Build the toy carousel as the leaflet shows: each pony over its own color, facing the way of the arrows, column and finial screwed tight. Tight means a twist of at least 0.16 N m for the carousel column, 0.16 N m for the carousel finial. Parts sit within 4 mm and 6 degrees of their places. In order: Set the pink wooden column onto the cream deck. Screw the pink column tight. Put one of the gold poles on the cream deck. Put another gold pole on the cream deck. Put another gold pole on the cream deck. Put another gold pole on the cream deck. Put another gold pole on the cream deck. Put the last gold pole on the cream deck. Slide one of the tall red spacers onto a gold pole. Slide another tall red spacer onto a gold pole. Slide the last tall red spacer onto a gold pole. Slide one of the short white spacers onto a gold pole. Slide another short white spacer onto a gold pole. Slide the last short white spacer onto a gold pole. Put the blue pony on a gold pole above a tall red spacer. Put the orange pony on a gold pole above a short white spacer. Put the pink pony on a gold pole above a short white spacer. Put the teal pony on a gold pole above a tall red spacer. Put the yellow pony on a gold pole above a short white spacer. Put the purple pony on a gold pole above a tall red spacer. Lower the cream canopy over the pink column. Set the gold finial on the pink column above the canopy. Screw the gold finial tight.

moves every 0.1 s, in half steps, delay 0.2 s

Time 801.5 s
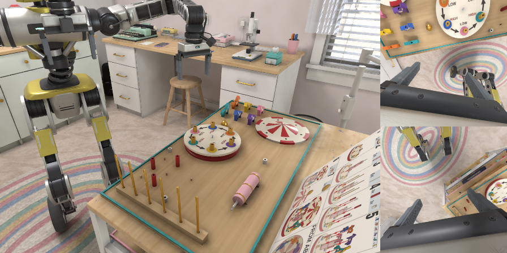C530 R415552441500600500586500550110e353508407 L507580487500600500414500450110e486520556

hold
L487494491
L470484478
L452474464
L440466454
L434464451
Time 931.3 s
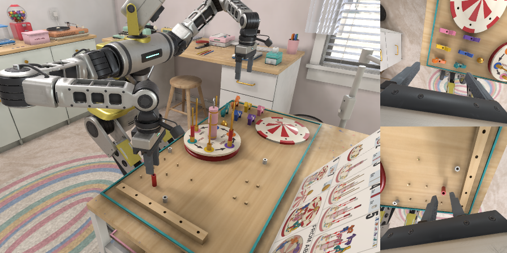C530 R478615389500600500475500403030e406553389 L561588516500600500444500417110e537518582

R500516500
hold
hold
R500500500500500500480
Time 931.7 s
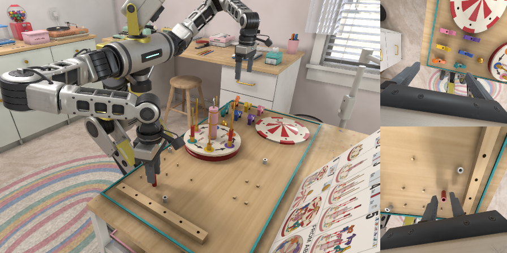C530 R478622389500600500475500403030e407555388 L561588516500600500444500417110e537518582

hold
hold
R500500500500500500497
hold
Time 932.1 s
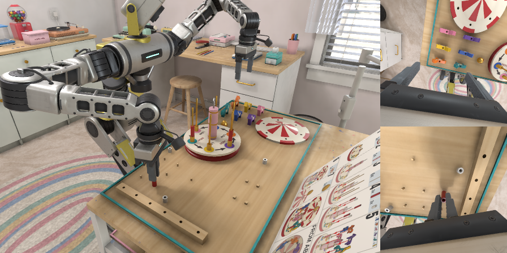C530 R478622389500600500475500403012e407555388 L561588516500600500444500417110e537518582

hold
R500478500
R500452500
R500434500
R502426502
R511418516500494500500e512470502
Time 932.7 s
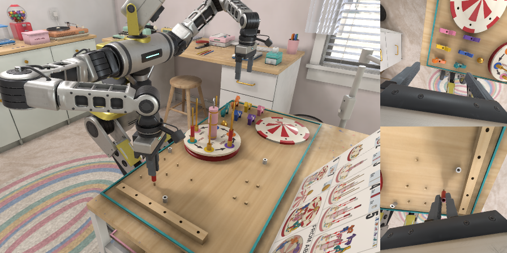C530 R478615389500600500475500403012e406554388 L561588516500600500444500417110e537518582

R524416535500484500500e528460501
R540430559500474502500
R553450575500468500500
R557460582500464500500
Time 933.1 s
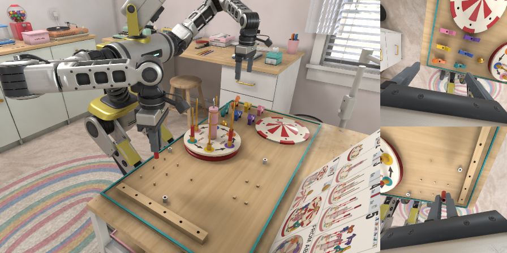C530 R482597395500600500482500402012e408548389 L561588516500600500444500417110e537518582

R557460582500464500500
R559460583502464500500e577458515
R559460583502464500500e577458521
R557458582500464498500e578462527
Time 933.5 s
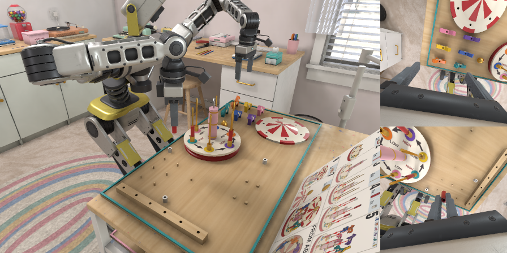C530 R494588413500600499509499400012e424540390 L561588516500600500444500417110e537518582

R557458582500464498500e577466531
R557460582500464500500e580468538
R557460582500464500500e579470544
R557460582500464500500e576474549
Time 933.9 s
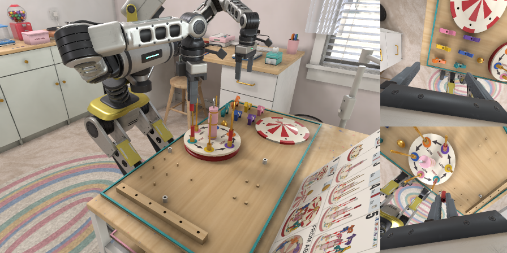C530 R507579431500600500536500407012e441531396 L561587516500600500444500417110e537518582

R557460582500464498500e575478555
R557468582502464498500e572484561
R556480578502464500500
R543510561500472500500
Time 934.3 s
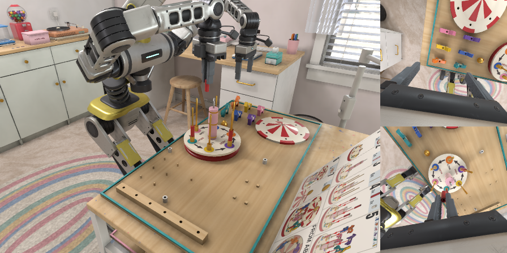C530 R519570449500600500560500420012e459525407 L561588516500600500444500417110e537518582

R527538540500482498500
R513544517500492498500
R505534505
R502520502
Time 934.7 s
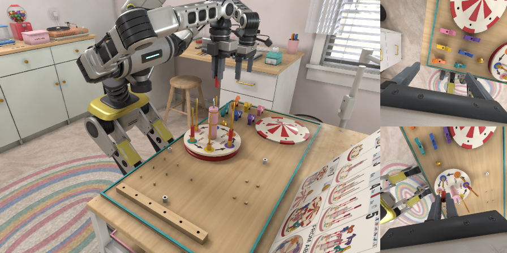C530 R527574461500600500574500433012e470526417 L561588516500600500444500417110e537518582

R500510500500500500500
hold
hold
hold
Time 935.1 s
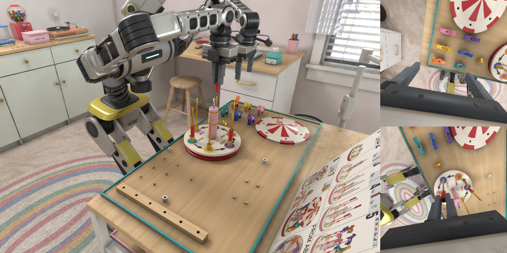C530 R527577461500600500574500433012e472528416 L561588516500600500444500417110e537518582

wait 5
R500510502
R500520502
R500524502
R498524502
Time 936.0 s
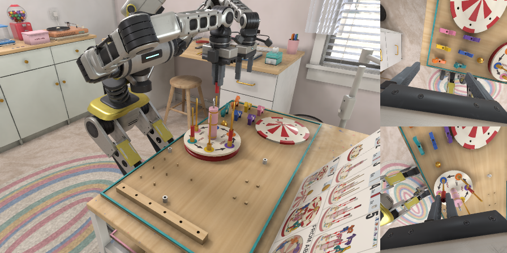C530 R527579462500600500574500433012e472528416 L561588516500600500444500417110e537518582

R500522500
R500522500
R500532500
R500548500
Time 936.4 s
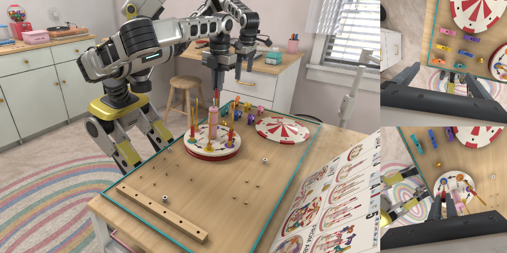C530 R527584462500600500574500433012e472531415 L561588516500600500444500417110e537518582

R500572498
R500586500
R500574500e507528493
R500552500e505516497
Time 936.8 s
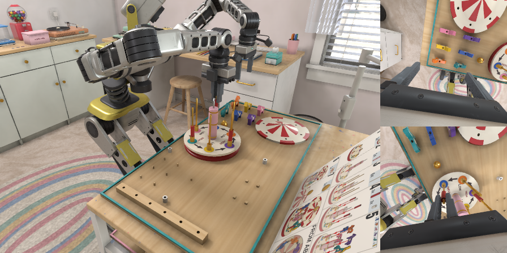C530 R527597462500600500574500433012e474535414 L561588516500600500444500417110e537518582

R500536500
R500528500
R500516500
hold
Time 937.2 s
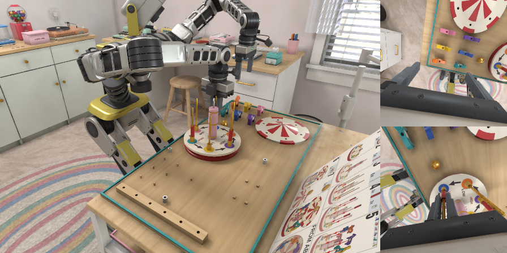C530 R527608462500600500574500433012e475540413 L561588516500600500444500417110e537518582

hold
R498502500502500500514
hold
R500500500500500500500
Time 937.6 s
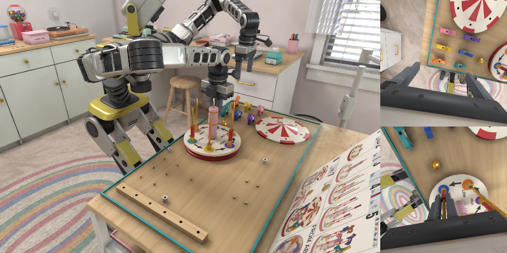C530 R527609462500600500574500433015e476541413 L561588516500600500444500417110e537518582

hold
R502482500
R500452500
R500424500
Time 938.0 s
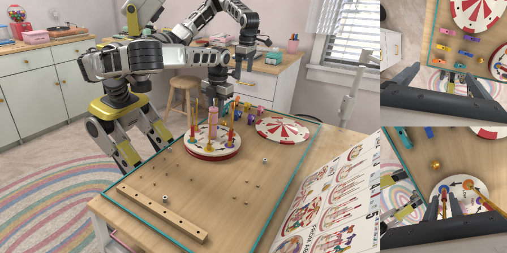C530 R527609462500600500574500433026e476541413 L561588516500600500444500417110e537518582

R502404498
R511404486503500496504
R526414468507500493500
R542444449512502490500
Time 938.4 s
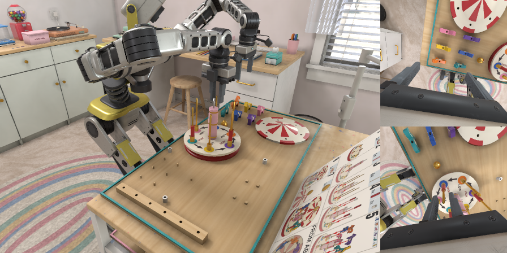C530 R528591461501600501574500433029e473535414 L561588516500600500444500417110e537518582

R556484433515502487500
R564514423515502485500
R566530421515502485500
R566534423516502483500e500540482
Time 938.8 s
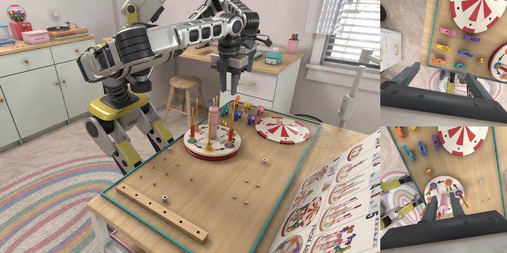C530 R538582449509599510574500432030e470534410 L561588516500600500444500417110e537518582

R564534423516504483500
R564536425515504485500
R563542427515502485500
R558554434515502485500
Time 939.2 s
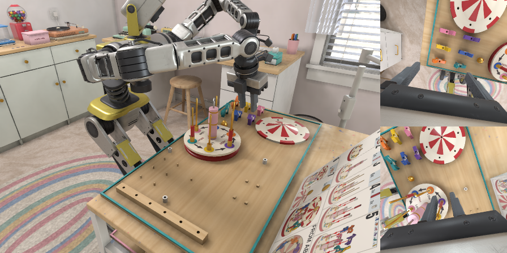C530 R552589432521595522572500431030e470544406 L561588516500600500444500417110e537518582

R548570444513502486500
R536584460508502489500
R523592478
R510582492501500496500
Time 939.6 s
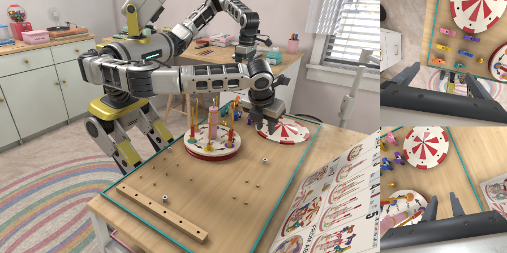C530 R563602419530590531571501430030e474555408 L561588516500600500444500417110e537518582

R502558498
R500532498500500500500
R502514500
hold
